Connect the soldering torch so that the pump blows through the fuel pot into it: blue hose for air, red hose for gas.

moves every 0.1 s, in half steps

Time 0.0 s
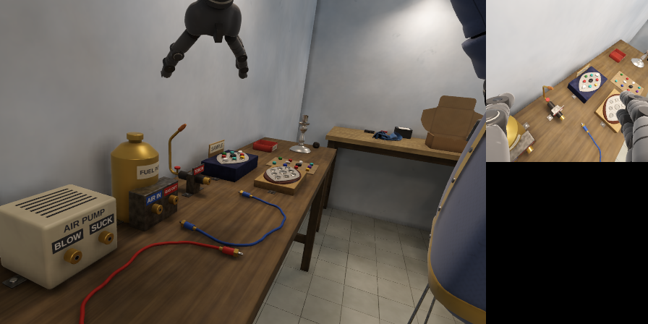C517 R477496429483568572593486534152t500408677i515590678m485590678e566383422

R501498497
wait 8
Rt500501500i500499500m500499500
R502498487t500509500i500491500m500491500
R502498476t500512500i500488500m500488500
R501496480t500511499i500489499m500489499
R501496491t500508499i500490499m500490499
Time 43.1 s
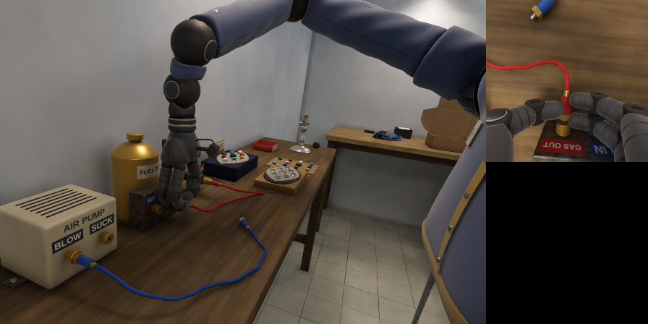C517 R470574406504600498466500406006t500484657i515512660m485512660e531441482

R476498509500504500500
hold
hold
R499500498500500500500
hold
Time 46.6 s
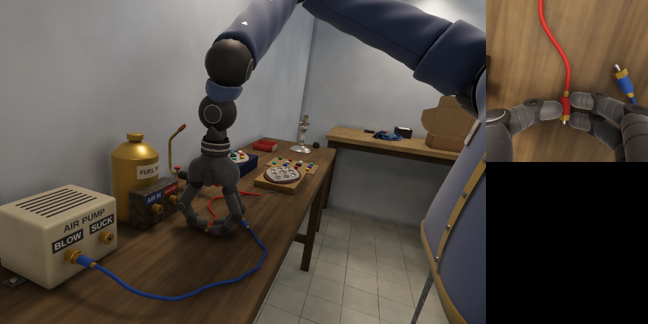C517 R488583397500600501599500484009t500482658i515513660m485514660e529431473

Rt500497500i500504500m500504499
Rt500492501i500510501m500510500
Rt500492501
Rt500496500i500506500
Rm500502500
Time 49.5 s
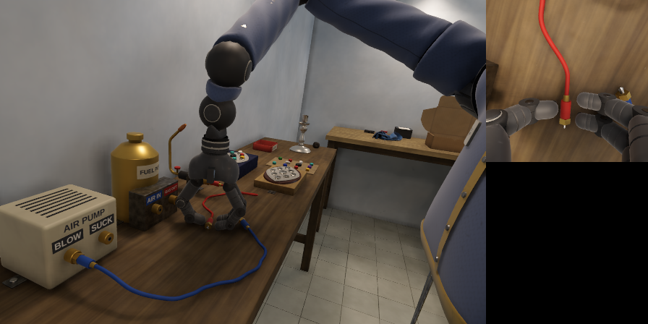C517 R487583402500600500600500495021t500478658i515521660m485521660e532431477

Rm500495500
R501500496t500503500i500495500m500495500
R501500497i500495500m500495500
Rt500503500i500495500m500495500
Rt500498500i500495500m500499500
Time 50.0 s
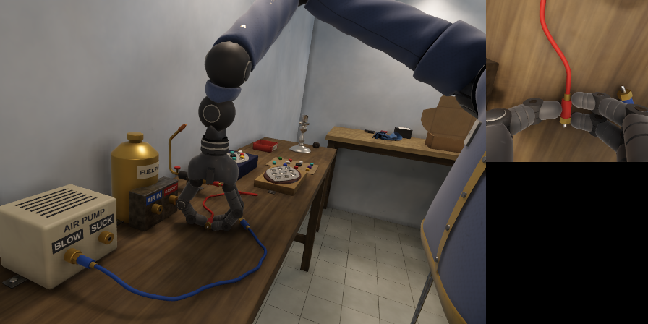C517 R487583402500600500600500495011t500482659i515515660m485515660e531432476

Rt500503498i500497499m500497499
Rt500513492i500490494m500490494
Rt500522486i500484490m500483490
Rt500523485i500482489m500482489
Rt500523485i500481489m500481489
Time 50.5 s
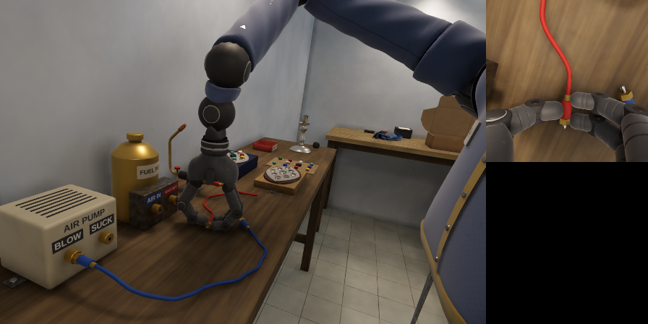C517 R487583402500600500600500495006t500484657i515513659m485514658e531432476

R501496497500502500500t500521487i500482490m500482490
R501482497500508500500t500517489i500484491m500484492
R501470497500516500500t500515491i500486492m500486493
R501468497501534497500i500486493m500486493e510490505
R497476499501552496500e507500508
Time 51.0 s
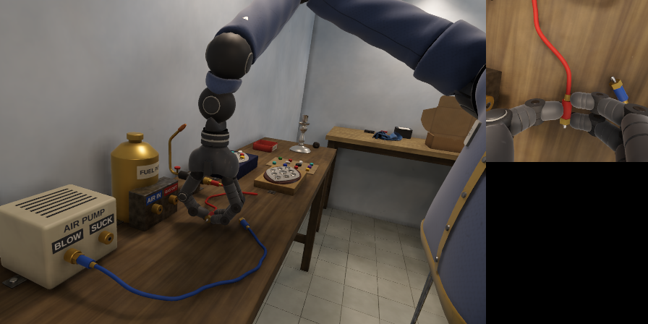C517 R487578402501600500597499477007t500484657i515513659m485514659e533430477

R491480499500562494500t500517490i500485492m500485492e504508511
R489482500500566494500t500519488i500483490m500483491e501514515
R489486500501568496500t500521486i500481488m500481489e499520515
R489488500503570497500t500522485i500480487m500480488e498518513
R489492500504570499500i500480488e497518510
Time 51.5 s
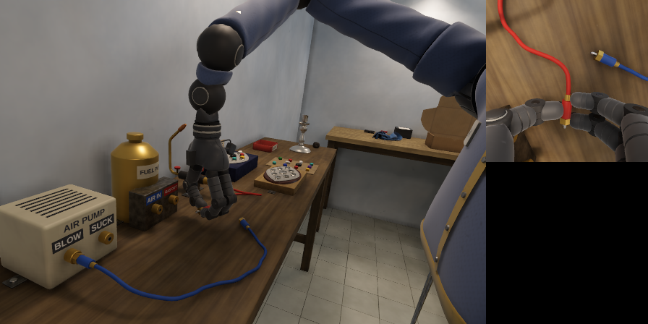C517 R484575402505600498566495425006t500485657i515513659m485513659e534432480

R487492500504568499500m500480489e497518510
R487492500504568499500e497520510
R487494500504568499500e494524508
R485496501504568499500e495524510
R484496502504568499500e494522508
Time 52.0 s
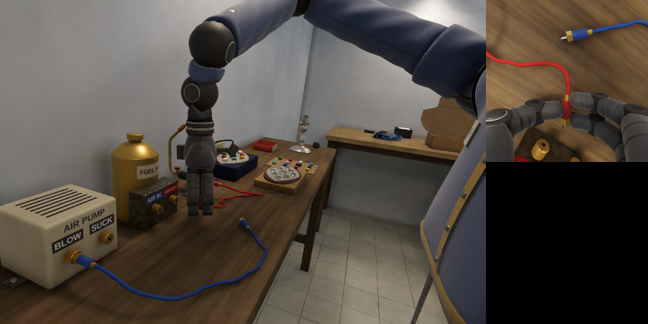C517 R480574403506600498509497400006t500485657i515513659m485513659e533437482

R484496502504568499500e494522508
R483498500504564499500e494522508
R481500500504550501500
R479498501503534501500
R487496500502518499500i500480489
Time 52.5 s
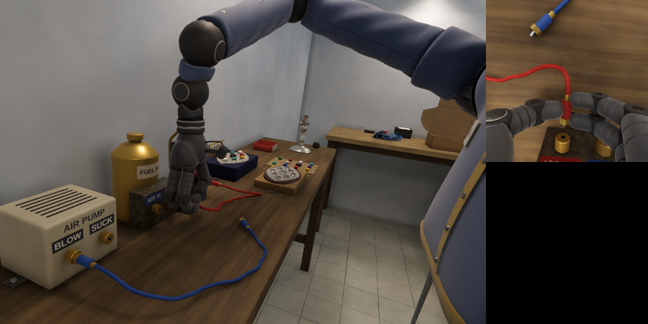C517 R475574404505600498464500407006t500485657i515513659m485513659e532441483

Rt500519488i500483491m500483491
R501498497t500517490i500485492m500485492
R503498497501500502500
Rm500485492
hold
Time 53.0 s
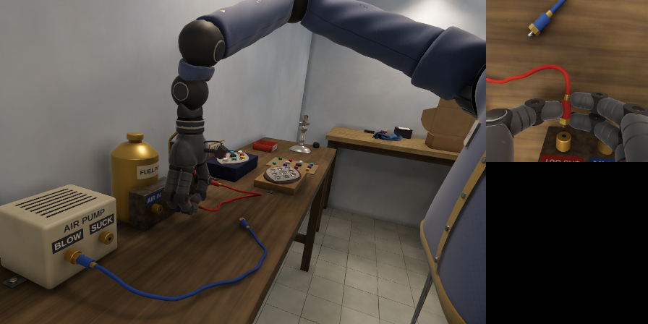C517 R475574404505600498463500407007t500484657i515513660m485513659e531441483

R499498498
R496498499499498498500
R492496501499498496500
R492496501499498496500t500518489i500484491m500484491
R494496502
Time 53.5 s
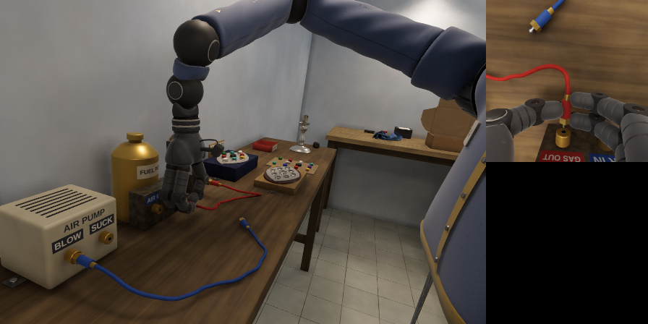C517 R474574404507600497464500407006t500484657i515513660m485513659e531442483

R491498503t500517490i500485492m500485492
R489498504
R488498502500498500500
R486496503
R483496506501498502500t500519488i500483491m500483491
